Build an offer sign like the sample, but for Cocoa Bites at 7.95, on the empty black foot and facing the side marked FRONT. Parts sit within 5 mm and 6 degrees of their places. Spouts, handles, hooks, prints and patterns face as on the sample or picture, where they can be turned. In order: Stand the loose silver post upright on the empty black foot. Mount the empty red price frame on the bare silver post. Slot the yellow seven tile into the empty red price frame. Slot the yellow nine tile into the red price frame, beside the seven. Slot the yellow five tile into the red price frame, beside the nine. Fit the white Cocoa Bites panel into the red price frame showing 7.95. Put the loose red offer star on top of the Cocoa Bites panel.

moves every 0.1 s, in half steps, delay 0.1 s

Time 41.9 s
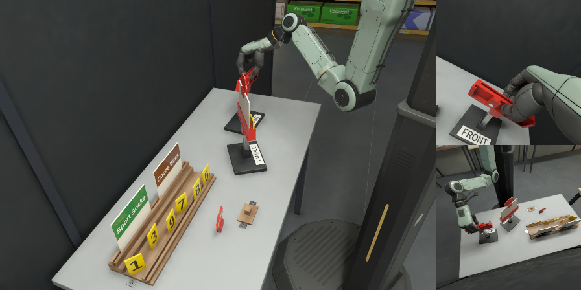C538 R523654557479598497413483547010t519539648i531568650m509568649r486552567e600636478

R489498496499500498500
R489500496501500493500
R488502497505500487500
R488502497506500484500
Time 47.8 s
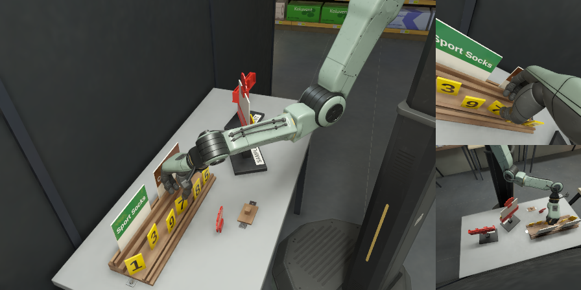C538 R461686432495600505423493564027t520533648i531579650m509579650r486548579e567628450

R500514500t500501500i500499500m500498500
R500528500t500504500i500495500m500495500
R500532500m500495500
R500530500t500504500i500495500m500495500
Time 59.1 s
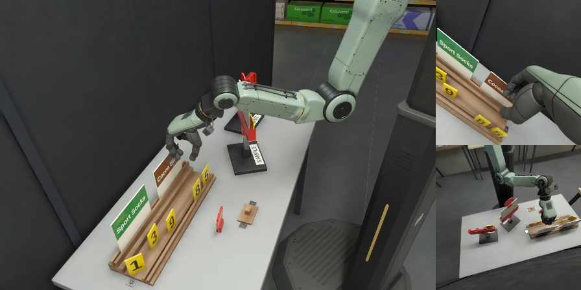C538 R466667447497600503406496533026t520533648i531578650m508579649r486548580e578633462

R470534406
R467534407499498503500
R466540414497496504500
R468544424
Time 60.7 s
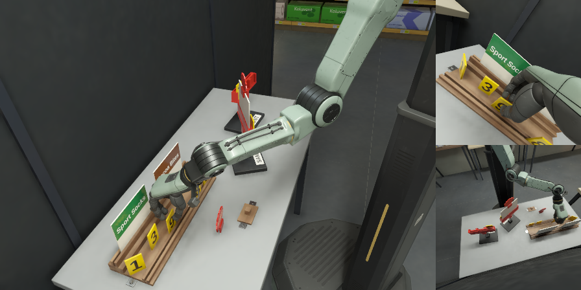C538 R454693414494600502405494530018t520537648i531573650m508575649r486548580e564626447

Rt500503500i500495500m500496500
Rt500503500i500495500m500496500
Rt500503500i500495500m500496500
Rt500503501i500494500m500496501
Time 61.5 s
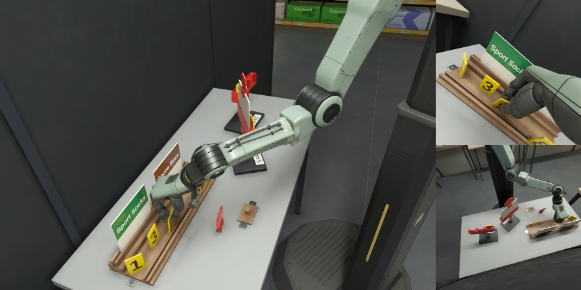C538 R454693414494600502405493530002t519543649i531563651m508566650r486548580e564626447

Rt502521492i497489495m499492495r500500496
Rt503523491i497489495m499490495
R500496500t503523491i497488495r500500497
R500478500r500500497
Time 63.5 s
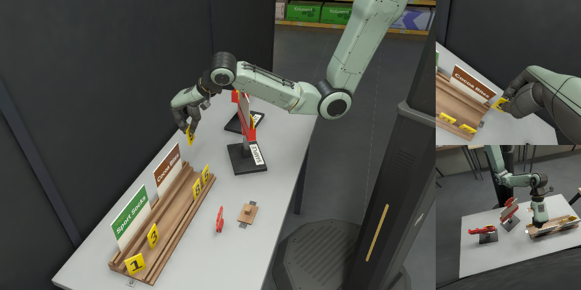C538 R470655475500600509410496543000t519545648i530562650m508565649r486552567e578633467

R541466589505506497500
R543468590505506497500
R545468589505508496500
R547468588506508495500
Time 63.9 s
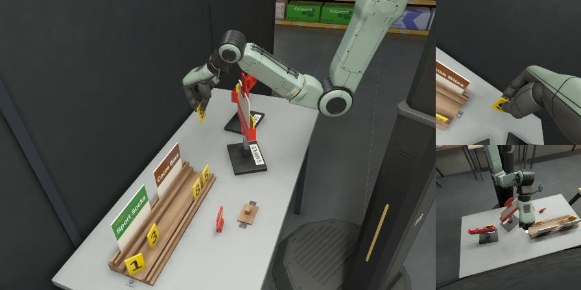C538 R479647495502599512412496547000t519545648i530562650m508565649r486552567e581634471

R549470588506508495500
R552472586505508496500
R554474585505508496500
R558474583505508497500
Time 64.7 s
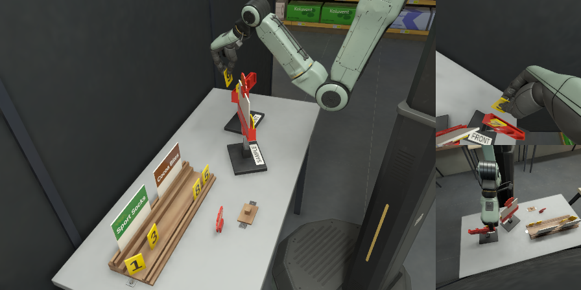C538 R504635534509598517418497556000t519545648i530562650m508565649r486552567e584634479

R562488574505508496500
R553514559505506496500
R538540542504504498500
R518550520
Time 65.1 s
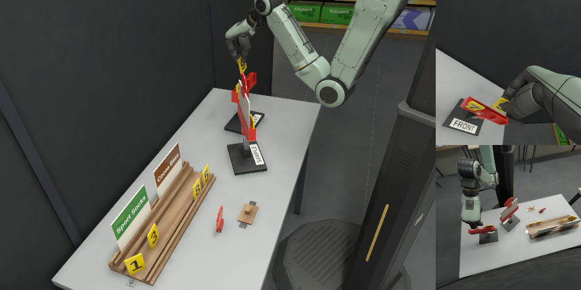C538 R518634550512597519420498560000t519545648i530562650m508565649r486552567e587634483

R506548504
R499530498
hold
R500500500
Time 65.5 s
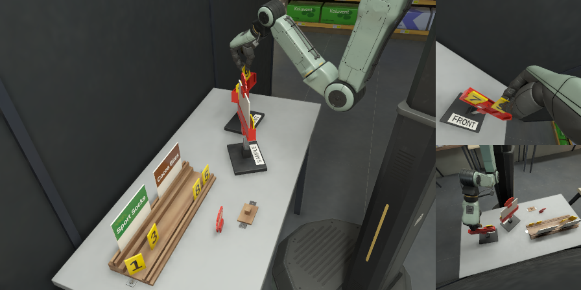C538 R520643553512597520421498561000t519545648i530562650m508565649r486552567e593635479

hold
hold
R502504499501496506500
R504508500501492511500
R504508500500494509500
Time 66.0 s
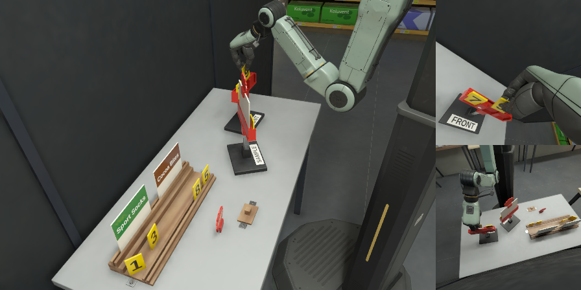C538 R520644553510597520420496560000t519545648i530562650m508565649r486552567e594635478

R502508499
R498506501
R494504501
R492502497
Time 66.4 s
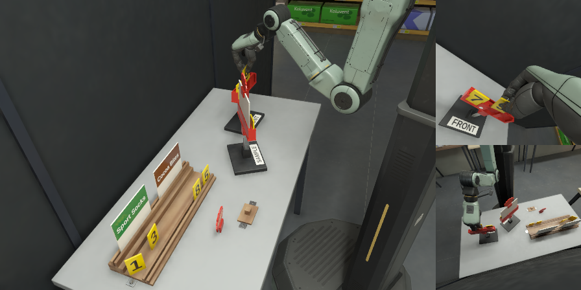C538 R521645553506598520419493558000t519545648i530562650m508565649r486552567e596636476

R495502494496500502500
R499502498492498506500
R503504507488496508500
R505506511486496507500
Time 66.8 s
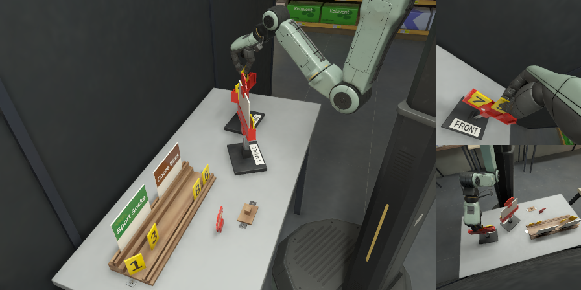C538 R520646552504598518419493558000t519545648i530562650m508565649r486552567e596636476

R505508511486498507500
R505508511486500507500
R506508508489500505500
R504508505494500505500t502522492
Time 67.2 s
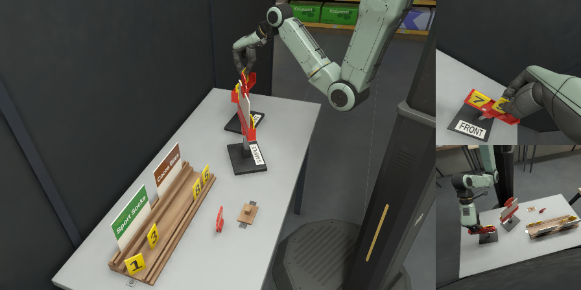C538 R520648554498600507418495557000t519545648i530562650m508565649r486552567e595635479

R504508503495500504500
R504510503495502503500
R502510504496502502500
R501512502498500501500
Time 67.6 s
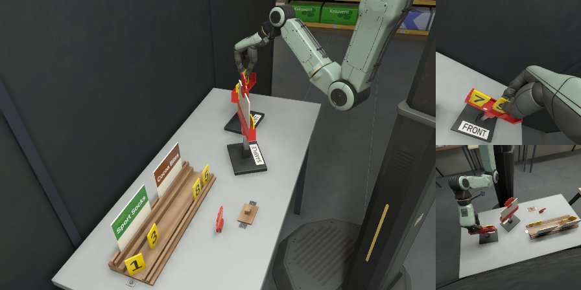C538 R521650554495600502418495557000t519545648i530562650m508565649r486552567e596635480

R502512499
R502510499
R500510500500498500500m499492497
R500512500
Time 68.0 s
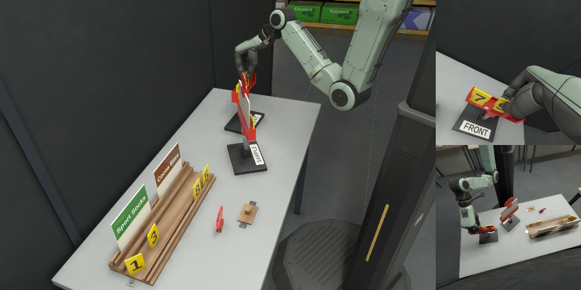C538 R521652555495600501418495558000t519545648i530562650m508565649r486552567e597636479

R500512500
R500512500
R500510500
hold
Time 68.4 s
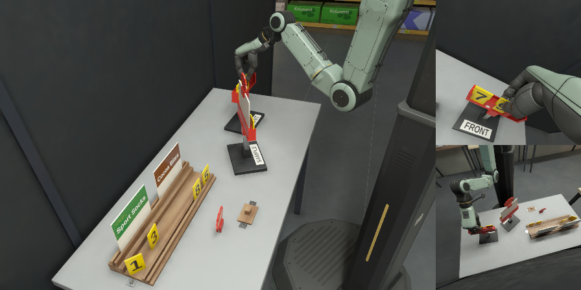C538 R521655555495600501418496557000t519545648i530562650m507565650r486552567e597636478

hold
Rt501512496i499493497m500495498
Rt500501500i500499500m500499500
R500500500t500499500i500501500m500501500
hold
Rt500500499i499501500m500501500
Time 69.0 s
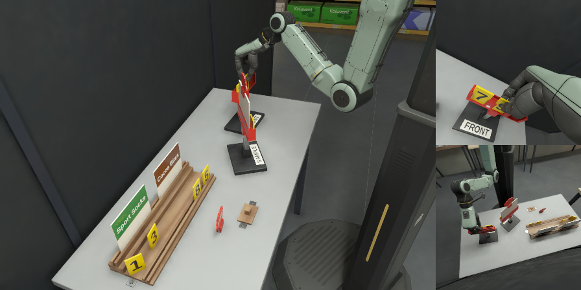C538 R521655554495600501418495557002t519543649i530563651m507566650r486552567e597636478

R500496500t500500499i500501500m500501500
R500480500t500496500i500505500m500505500
R497462499t501492500i500512499m500508499r500498505
R483450488499498498500t501489500i500514500m500510499r500496508
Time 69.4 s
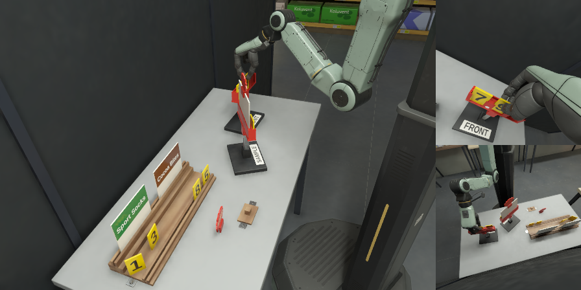C538 R521652555495600501418495557007t519541648i530566650m507569650r486552567e597636478

R465448473t501492500i500511500m501508500r500497509
R443464454501496497500t500497500i501505500r500499507
R429486441500494496500r500500505
R424500434t500501500
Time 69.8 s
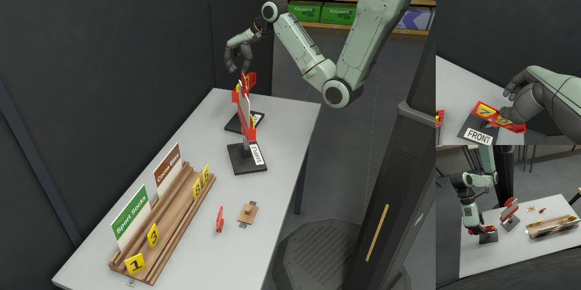C538 R512643547497600501416497555027t519532648i530579650m508578650r486548577e592635482

R424506434499496498500
R427510431501494497500
R433516426501494497500
R444520420
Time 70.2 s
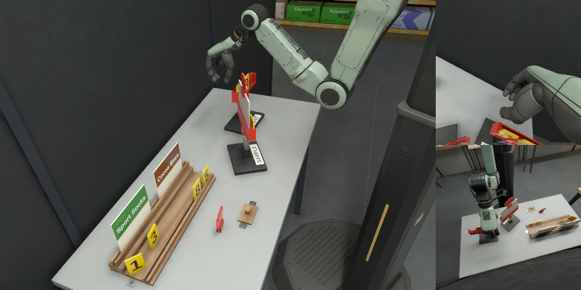C538 R495645532500600501414499552026t519533648i531579650m508579650r486548579e586634481

R453522416502496499500
R464522411502496499500
R473524407502496499500
R479528406502494499500
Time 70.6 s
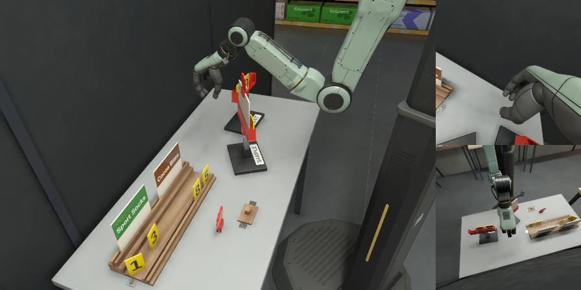C538 R486650512501600503413500550026t519533648i531579650m508579650r486548579e584634476

R484532406
R486536407499496503500
R488542410499494503500
R488548415499494503500
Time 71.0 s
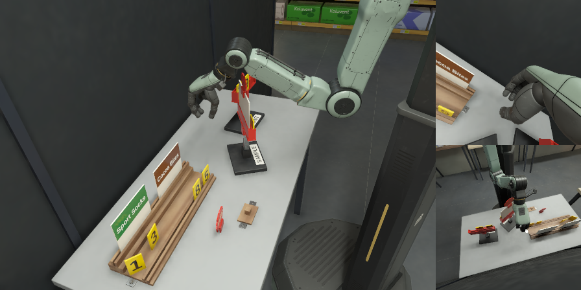C538 R482657491501600505411499546026t519533648i531579650m508579650r486548579e588635471

R487554417500494504500
R491558420498492505500
R495564425496492506500
R498568436497494508500
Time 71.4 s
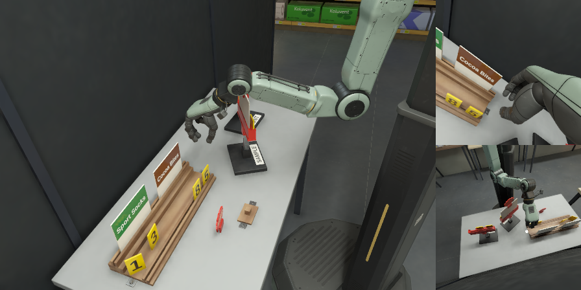C538 R479670473498600505409496542026t519533648i531579650m508579650r486548579e592636468

R502568448497494508500
R504562467
R502548486496498502500
R501526497498498501500
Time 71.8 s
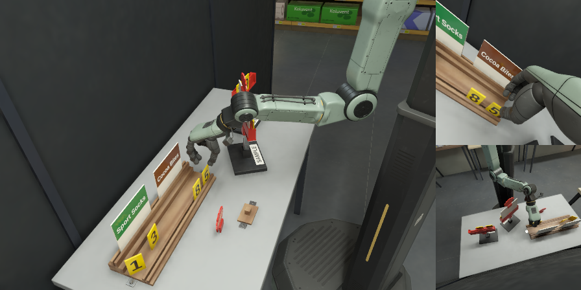C538 R479684463494600503408493539026t519533648i531579650m508579650r486548579e597636467

R500508500
hold
hold
R501514502t500501500i500498500m500498500
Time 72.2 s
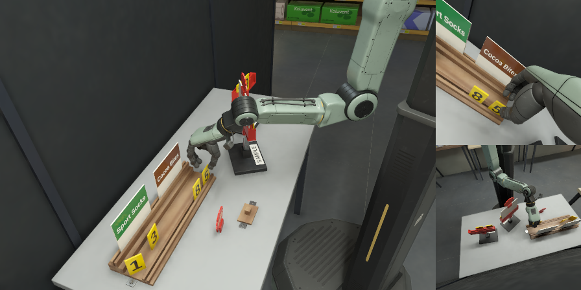C538 R479686462494600503408493538026t519533648i531579650m508579650r486548579e597636467

R501528502t500504500i500495500m500495500
R500534500i500495500m500495500
R500530500t500504500i500495500m500495500
R500518500t500503500i500495500m500495500
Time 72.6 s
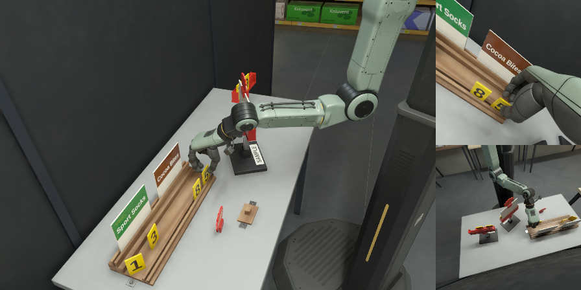C538 R479692463494600503408493538018t520537648i531574650m508574650r486548579e598636467

Rt500503500i500495500m500495500
Rt500503500i500494500m500494500
Rt500504500i500494500m500494500
Ri500494500m500494500
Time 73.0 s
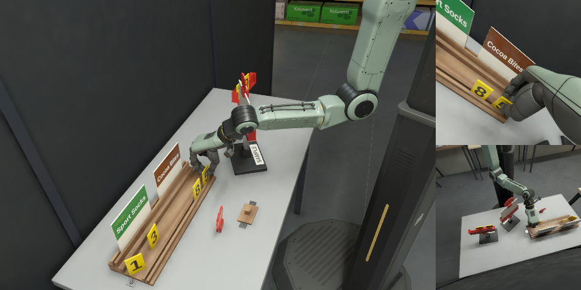C538 R479694463494600503408493538008t520540648i531568650m508568650r486548579e597636467

Rt500504501i500495500m500495500
Rt500504500
Rt500504499i499497499m499498499
Rt501513495i498494497m499494496r500500497
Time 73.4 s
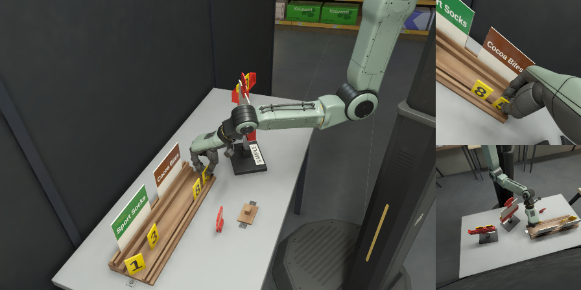C538 R479693463494600503408493538002t520542649i531564651m509563651r486548579e598636467

Rt502521492i497490495m499490494r500500496
Rt502522491i497490495
Rt502522492i497488496m499489495r500500497
R500496500r500500497
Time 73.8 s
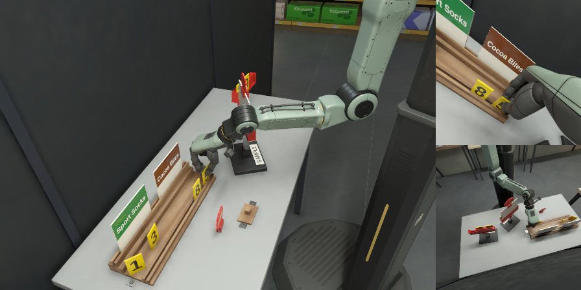C538 R479694463494600503408493538000t520544648i530563650m509562650r486548576e598636467

R500478500r500501497
R501456502r500501497
R499440507500502500500i498489495r500501497
R498430514
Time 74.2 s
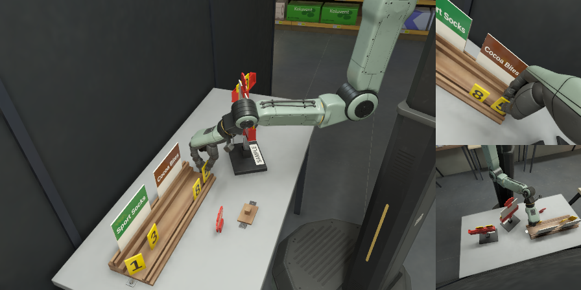C538 R479687463494600503408493538000t519544648i530562650m509562650r486549572e598636467

R498424532498502496500r500501497
R499424549499502494500
R500426564499502494500
R504428573497504495500i497490496r500501498
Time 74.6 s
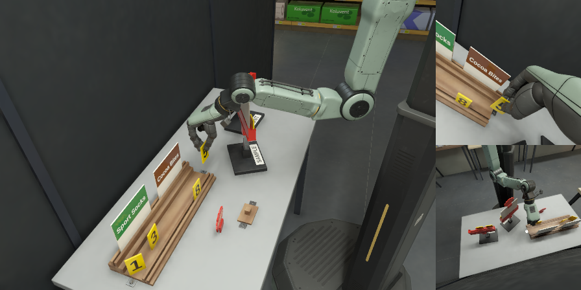C538 R479670471496600502408496540000t519544648i531562650m509562650r486550569e595636468

R511432579496504495500
R513438583496502497500
R516444585496502500500
R522448587496502500500
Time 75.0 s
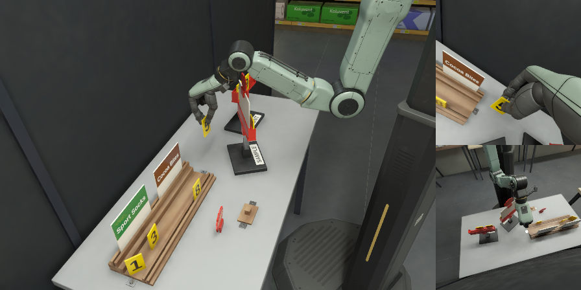C538 R482656489498600498409499542000t520544648i531562650m509562650r486551567e590635470

R527454589496502502500
R532460591496502502500
R537464591496502502500
R539466590497502504500
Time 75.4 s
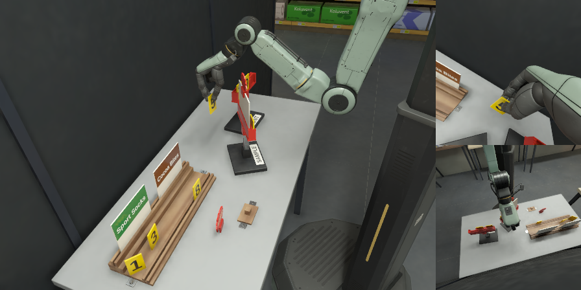C538 R489646509496600495410499543000t520544648i531562650m509562650r486551567e587635475

R541466587495502504500
R546466587495502504500
R548466586495502504500
R551468584495502504500
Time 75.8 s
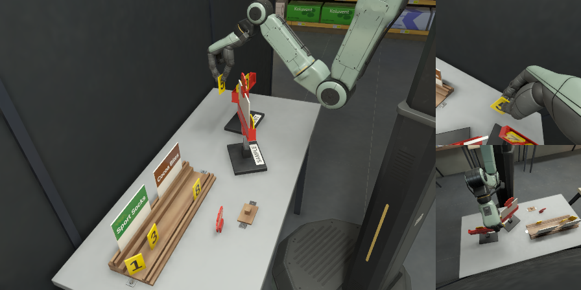C538 R498638528492599491410497544000t520544648i531562650m509562650r486551567e586634481

R555470582497502504500
R559472581497502504500
R561480582495500504500
R563490581495500504500
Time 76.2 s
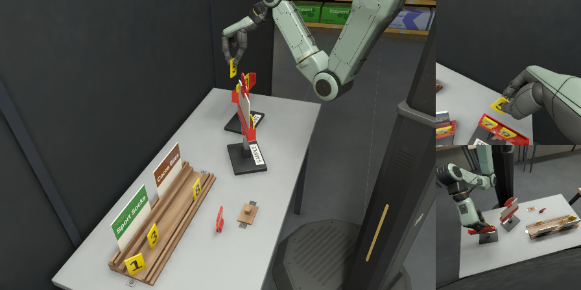C538 R511632547488599488411495545000t520544648i531562650m509562650r486551567e586632490

R565502580495502504500
R563514576495502503500
R555532564496502502500
R545546552498502501500
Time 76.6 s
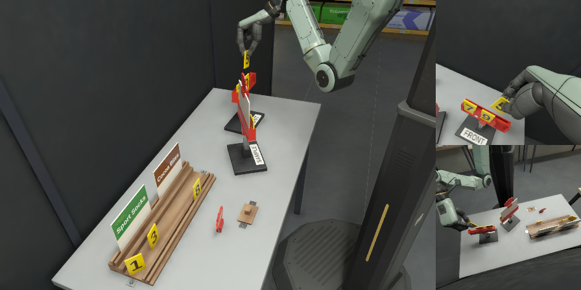C538 R525633564484597484411494546000t520544648i531562650m509562650r486551567e590631499

R527550529498502501500
R509546509
R500528500
R499508498
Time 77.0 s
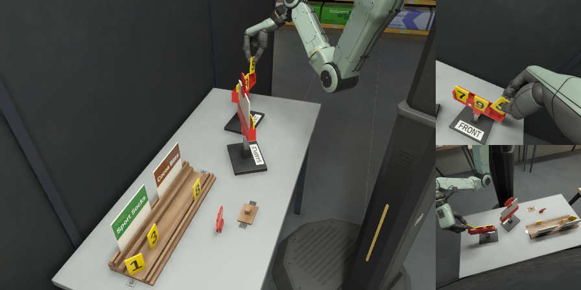C538 R530643569484597482412494547000t520544648i531562650m509562650r486551567e593631499

hold
hold
R499500498503500501500
R500504496505500502500t503522491
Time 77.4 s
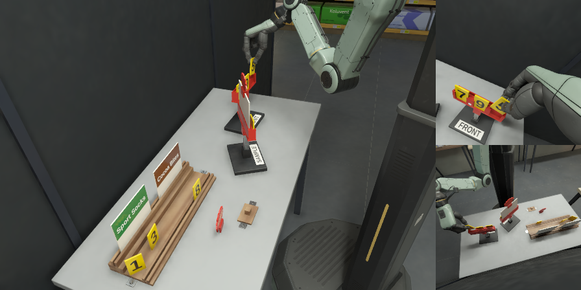C538 R530644569484597483412493547000t520544648i531562650m509562650r486551567e594631498

R500506496
R499508498
R499508503
R497506504
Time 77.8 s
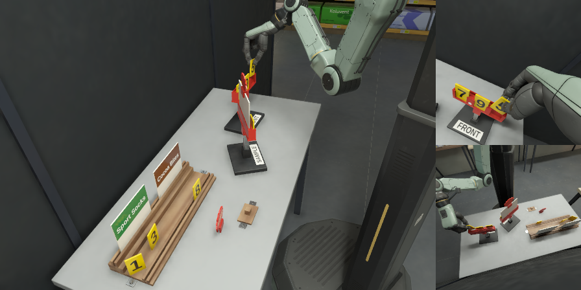C538 R530645569483597485412492547000t520544648i531562650m509562650r486551567e594632496

R498502505
R502502508504500498500
R503502505505500497500
R498504496511502495500
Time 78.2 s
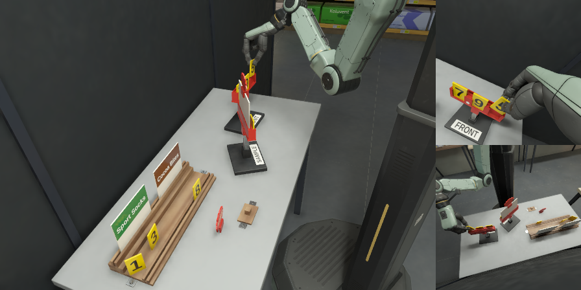C538 R530646570484598486412492546000t520544648i531562650m509562650r486551567e594632496

R494506492514504493500
R493506490514504493500
R495506489514502493500
R497508488513500494500
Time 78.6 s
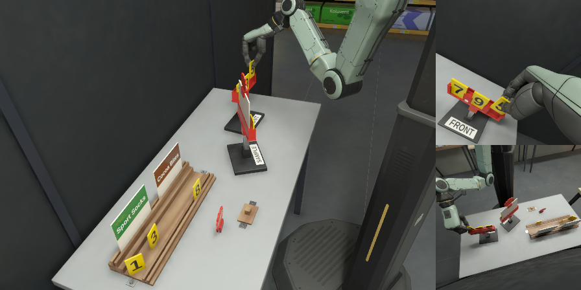C538 R529647569488599497413491548000t520544648i531562650m509562650r486551567e594633492

R498508492509500496500
R498510496507498497500
R498510496507498497500
R498510496
